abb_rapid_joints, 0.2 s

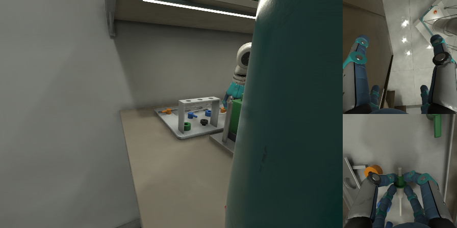R joints 63 130 -109 118 -101 39 98, 176 -668 33, 10 -26 -96, 3 97 -26, 19, tips 0 -15 122, 16 0 123, 0 17 122, -16 0 122. L joints 85 96 -58 114 -66 103 -48, 357 398 277, 0 0 -100, 0 -100 0, 126, tips 0 73 123, 73 0 123, 0 -73 123, -73 0 123. Torso joints 476. Base. Head -60 20. Camera 123 -80 219, 47 -81 -35, -86 -51 0
T_ROB_R: MoveAbsJ [62.6,130.4,-109.1,117.8,-101.0,38.9,98.3], vmax, fine, tool0;
T_ROB_R: g_MoveTo 19.0;
T_ROB_R: Set_thumb [0.0,-15.1,122.2];
T_ROB_R: Set_index [15.8,0.0,122.6];
T_ROB_R: Set_middle [0.0,17.3,122.2];
T_ROB_R: Set_ring [-15.7,0.0,122.5];
T_ROB_L: MoveAbsJ [84.6,95.9,-58.2,113.8,-66.2,103.0,-48.4], vmax, fine, tool0;
T_ROB_L: g_MoveTo 126.1;
T_ROB_L: Set_thumb [0.0,72.7,123.1];
T_ROB_L: Set_index [72.8,0.0,123.1];
T_ROB_L: Set_middle [0.0,-72.8,123.1];
T_ROB_L: Set_ring [-72.8,0.0,123.1];
Set_torso [475.6];
Set_base [0.0,0.0,0.0];
Set_head [-59.5,20.5];

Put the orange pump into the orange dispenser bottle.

T_ROB_R: MoveAbsJ [62.6,130.2,-109.2,117.7,-101.0,38.8,98.3], vmax, fine, tool0;
T_ROB_R: g_MoveTo 4.1;
T_ROB_R: Set_thumb [0.0,-7.0,118.2];
T_ROB_R: Set_index [1.7,0.0,115.2];
T_ROB_R: Set_middle [1.0,3.4,115.3];
T_ROB_R: Set_ring [-2.7,0.0,116.3];
Set_base [-0.1,0.0,0.0];
